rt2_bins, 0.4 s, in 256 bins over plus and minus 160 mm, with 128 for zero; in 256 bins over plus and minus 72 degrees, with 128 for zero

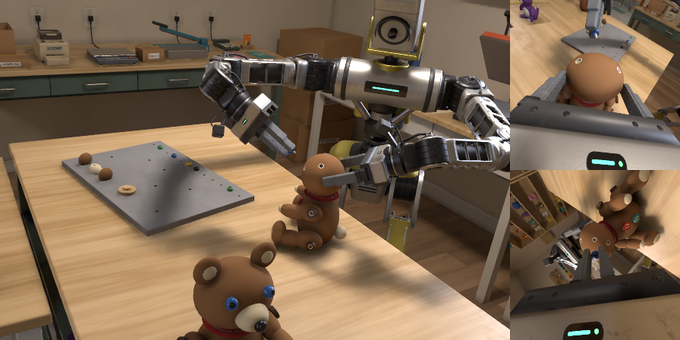R 550 -182 211, 5 83 -55, -35 -50 -79, 15. L 537 -70 172, -9 -90 -42, -100 10 0, 100. Base. Camera 1607 17 625, -89 -22 -40, -28 96 8

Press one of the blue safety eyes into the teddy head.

0 129 129 127 128 128 128 255 128 128 128 128 128 128 47 128 128 128
